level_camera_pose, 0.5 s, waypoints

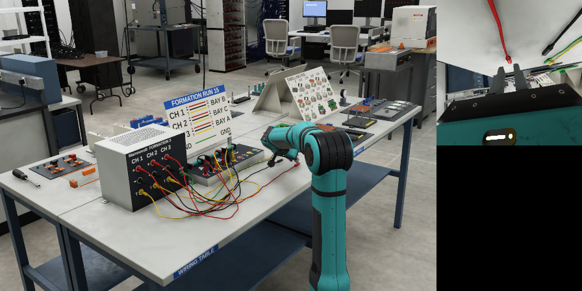R 304 753 1791, 48 67 57, -76 0 65, 20. Camera 795, -2 35 94, 100 5 0
R576688698548567557424500565020

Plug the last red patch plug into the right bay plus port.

R579695702548567557424500565020
